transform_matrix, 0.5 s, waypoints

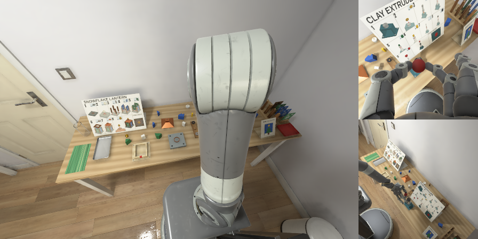R 485 -224 1063, 47 -44 -77, -69 -72 -1, 29, tips 0 -26 176, 30 97 176, 0 26 178, -30 95 176. Camera 14 139 1697, 62 -14 -77, -22 -98 0
matrix: 0.553 -0.689 0.469 0.485 -0.530 -0.725 -0.440 -0.224 0.643 -0.005 -0.766 1.063; gripper: 0.029; thumb: 0.000 -0.026 0.176; index: 0.030 0.097 0.176; middle: 0.000 0.026 0.178; ring: -0.030 0.095 0.176

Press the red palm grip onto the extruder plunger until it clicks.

matrix: 0.553 -0.691 0.466 0.483 -0.530 -0.723 -0.443 -0.224 0.642 -0.002 -0.766 1.049; gripper: 0.014; thumb: 0.000 -0.013 0.171; middle: 0.000 0.003 0.170
